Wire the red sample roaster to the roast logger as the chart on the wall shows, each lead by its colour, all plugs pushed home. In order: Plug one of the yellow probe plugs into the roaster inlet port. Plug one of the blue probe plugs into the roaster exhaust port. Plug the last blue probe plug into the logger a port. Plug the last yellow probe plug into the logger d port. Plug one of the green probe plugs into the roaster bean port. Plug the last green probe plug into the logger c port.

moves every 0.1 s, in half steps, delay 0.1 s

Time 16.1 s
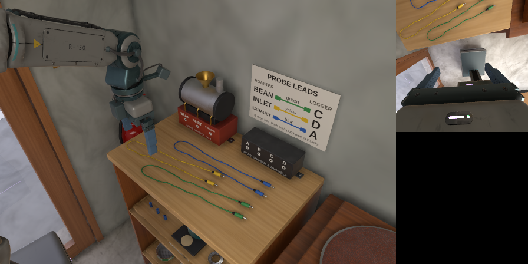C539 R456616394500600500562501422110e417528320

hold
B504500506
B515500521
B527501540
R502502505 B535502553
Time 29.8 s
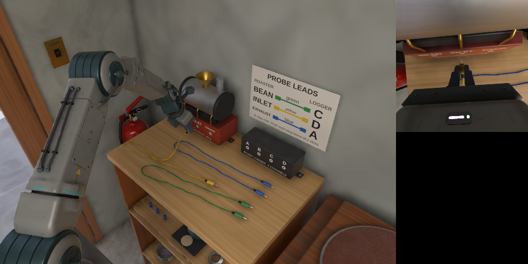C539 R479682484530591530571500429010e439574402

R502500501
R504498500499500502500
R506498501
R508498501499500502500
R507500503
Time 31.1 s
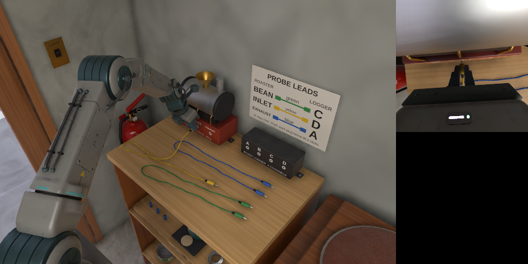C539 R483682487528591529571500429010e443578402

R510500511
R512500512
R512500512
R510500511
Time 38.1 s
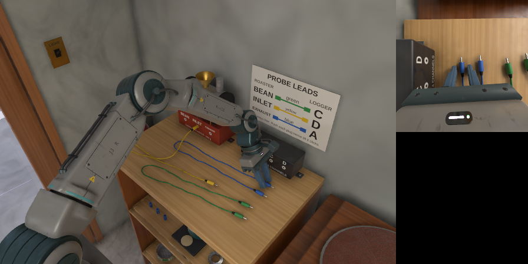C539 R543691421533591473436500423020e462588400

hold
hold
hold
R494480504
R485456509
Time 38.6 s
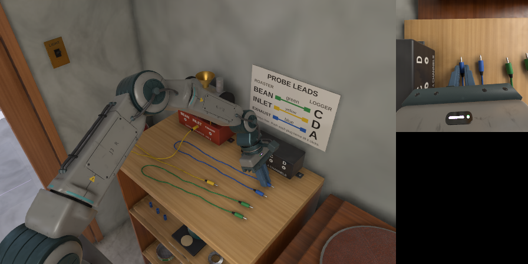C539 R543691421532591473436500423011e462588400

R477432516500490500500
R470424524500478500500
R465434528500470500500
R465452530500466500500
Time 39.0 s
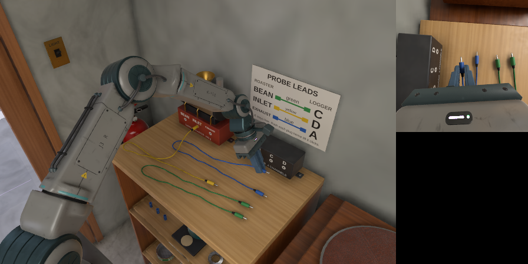C539 R538677425535591477445500417011e456578398

R464466532500462500500
R460476537500462500500
R456484535500464500500
R452494538500462500500
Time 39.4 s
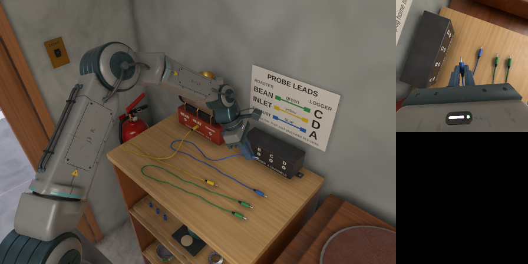C539 R529670432541591488470501405011e449568395

R454498539500462500500
R452500540500462500500
R452500540500462500500
R452502540500462500500
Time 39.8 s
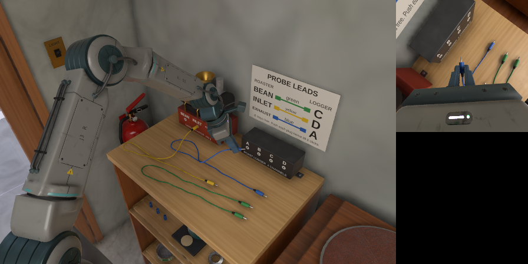C539 R519669441543590500499500400011e444563393

R452502540499462502500
R450502539499462502500
R451500537500462500500
R451500537500462500500
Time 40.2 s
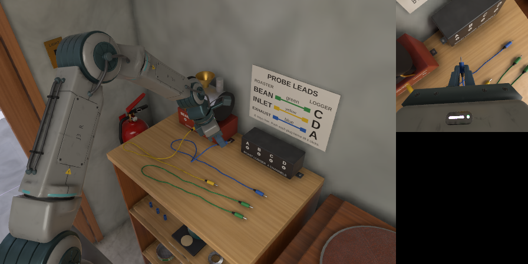C539 R508670449541591512528500404011e441560391

R450502539500462500500
R450504539502462501500
R452506540502462501500
R454510543500464500500
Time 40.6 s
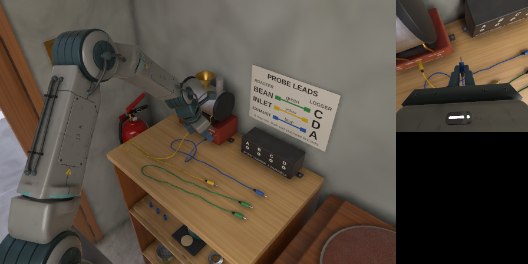C539 R497670458536590523554500416011e441558389

R462530551500470500500
R473550556500476500500
R492556542500486500500
R510546526
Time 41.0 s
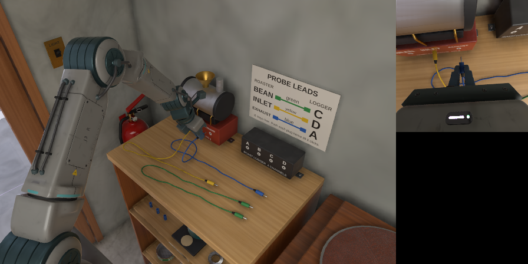C539 R490678469530591530571500429011e443563393

R510526511
hold
hold
hold
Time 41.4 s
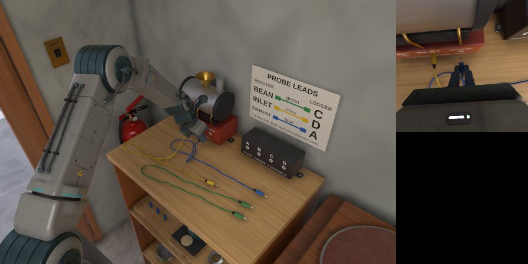C539 R491683471530590530571500430011e445569396

R500500500
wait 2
R504498502499500502500
R507498503
R507500503497498501500
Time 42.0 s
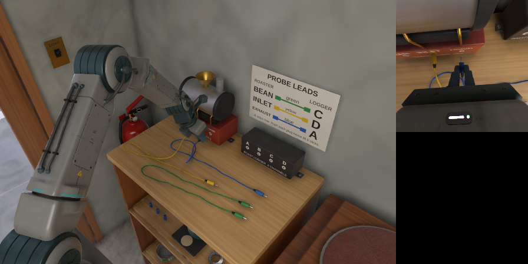C539 R491683471530591530571500430011e446569396

R505500502497498503500
R505500502
R507500503e514504498
R506500507
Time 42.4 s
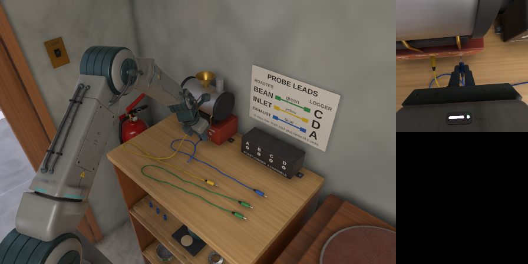C539 R493683472528592529572500430011e448570396

R508500508
R508500508
R508500508
R508500508
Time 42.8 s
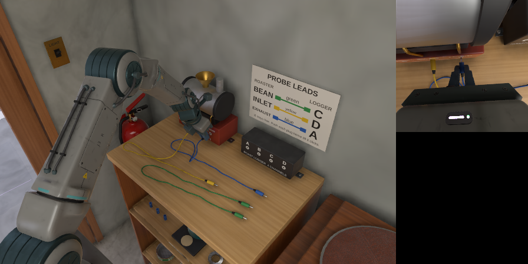C539 R494683473528592529572500430011e450571396

R509500509
R510500511
R510500511
R512500512
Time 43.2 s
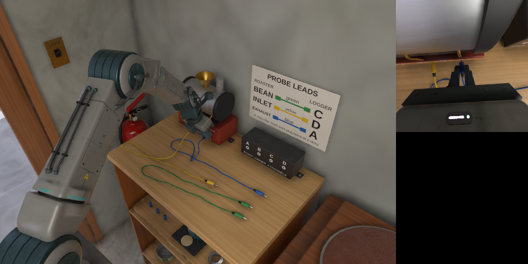C539 R495683475528592528572500430011e452573396

R511500514
R510500511
R510500511
R511500514
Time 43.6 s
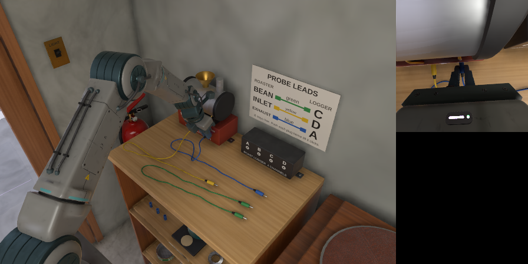C539 R496683476528592528571500430011e452574397

R501502503500500500500
R501502503503500499500
hold
hold
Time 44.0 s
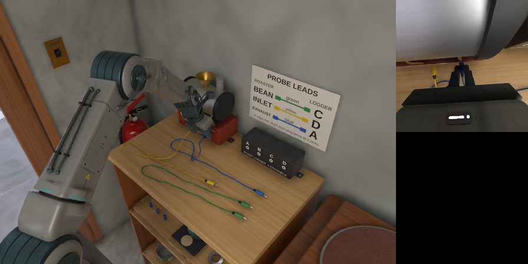C539 R496683476528592528571500430011e452573397

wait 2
R502500501
R499500497
R496500498
hold
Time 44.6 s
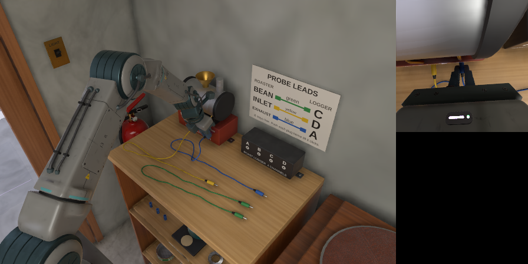C539 R496683476528592529571500430011e452573397

R498500499
R500500500
hold
hold
R499500502500498500514
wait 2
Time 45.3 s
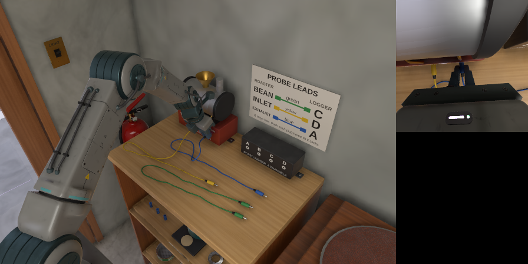C539 R496683476528592528572500430019e452573397

R503500499
hold
hold
R498490495
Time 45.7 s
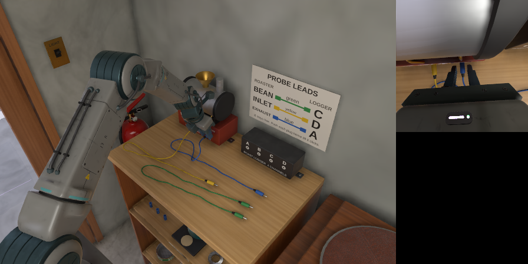C539 R496683476528592529572500431025e452573397

R492470488
R495454472500504500500
R509446449500512500500
R522454440500520500500
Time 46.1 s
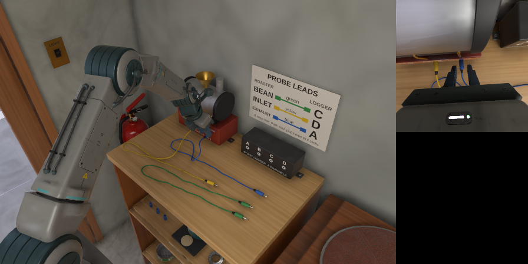C539 R495677473528592528571500430025e451568394

R529474445500528500500
R531492455500534500500
R532498457501538498500
R535498456501538498500
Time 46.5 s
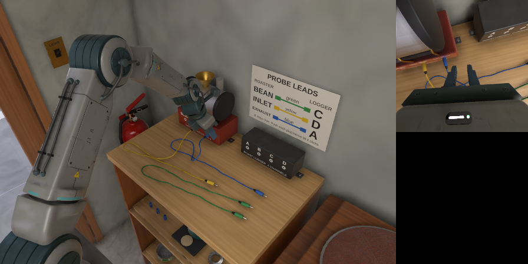C539 R501671461533592523556500417025e447561389

R532500457500536500500
R534502458500536500500
R534502458500538500500
R532500457498538499500
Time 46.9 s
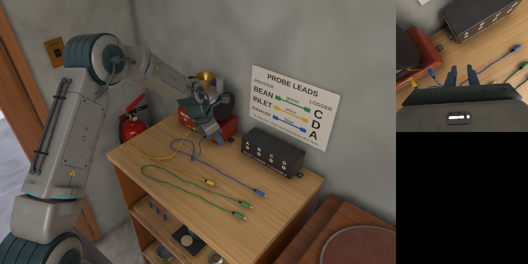C539 R508671452539591513530501405025e444561390

R532500457499536497500
R530502457501536498500
R531502455500536500500
R532500457500536500500
